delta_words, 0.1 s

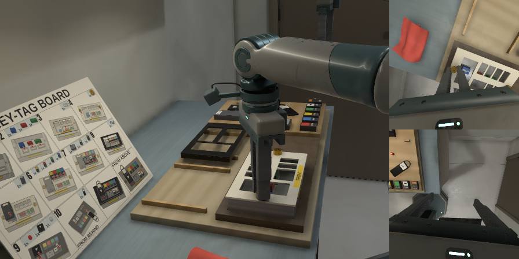R 466 253 1457, 0 100 0, 47 0 88, 128. L 100 387 655, 0 100 0, -14 0 99, 18. Base. Camera 469, -3 36 93, 100 7 0

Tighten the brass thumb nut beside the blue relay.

R right 0 L left 1 ccw 9 close 18 B500500500
